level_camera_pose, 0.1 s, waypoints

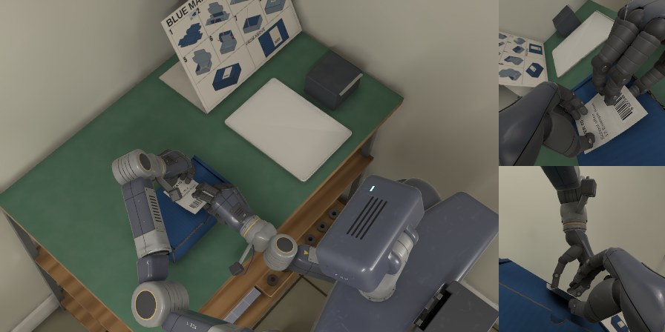R -90 1498 818, -65 51 56, -38 -86 33, 25, tips 15 24 125, 24 64 125, 6 65 126, -10 40 65, -21 39 60. L -147 1519 869, -1 100 1, -66 0 -75, 30, tips 15 -24 124, 21 -69 125, 4 -69 125, -12 -70 122, -27 -72 109. Base. Camera 1604, 2 85 52, 100 -2 0
R478875455435551556462414533025t500500500i500500500m500500500r500500500l500500500 L463880467499600501434500425030t500500500i500500500m500500500r500500500l500500500 B500500500

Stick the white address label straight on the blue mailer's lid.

R477875455435551556462414533023t501502500m500500499r500500501l500500499 L463882467500600500434500425032t499502501i500500499m499498500
